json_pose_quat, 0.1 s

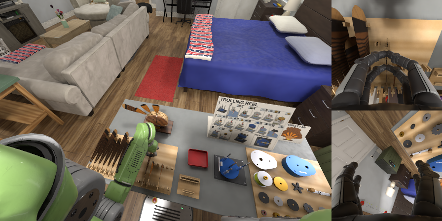R 180 -760 276, 11 -63 -77, 63 64 -44, 126, tips 18 -74 147, 18 74 147, -18 74 147, -18 -74 147. L 347 158 66, 0 0 -100, -1 -100 0, 0, tips 19 5 146, 18 -6 146, -18 -6 146, -18 5 145. Base. Head 12 52. Camera 105 14 811, 60 13 -79, 21 -98 0
{"right": {"position": [0.180, -0.760, 0.276], "rotation": [0.164, 0.300, 0.891, -0.300], "gripper": 0.126, "thumb": [0.018, -0.074, 0.147], "index": [0.018, 0.074, 0.147], "middle": [-0.018, 0.074, 0.147], "ring": [-0.018, -0.074, 0.147]}, "left": {"position": [0.347, 0.158, 0.066], "rotation": [0.002, -1.000, 0.005, 0.001], "gripper": 0.000, "thumb": [0.019, 0.005, 0.146], "index": [0.018, -0.006, 0.146], "middle": [-0.018, -0.006, 0.146], "ring": [-0.018, 0.005, 0.145]}, "base": [0.000, 0.000, 0.000], "head": [0.208, 0.906]}

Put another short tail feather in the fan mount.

{"left": {"position": [0.348, 0.159, 0.083], "rotation": [0.002, -1.000, 0.002, -0.001], "thumb": [0.019, -0.027, 0.123], "index": [0.018, 0.037, 0.109], "middle": [-0.018, 0.038, 0.108], "ring": [-0.018, -0.036, 0.111]}, "head": [0.207, 0.906]}
